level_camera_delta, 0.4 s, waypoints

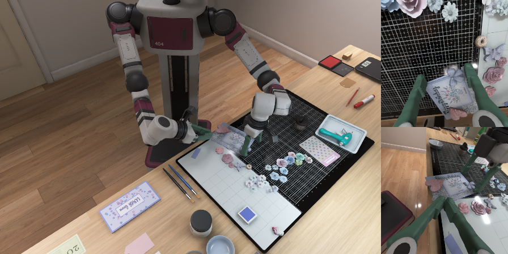R 65 774 690, 80 51 31, 36 0 -93, 0. L 228 800 657, -2 100 0, -68 -2 -73, 81. Camera 822, 0 73 68, 100 0 0

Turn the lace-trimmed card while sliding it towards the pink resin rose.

R501502498500499499500 L498510502502492499499
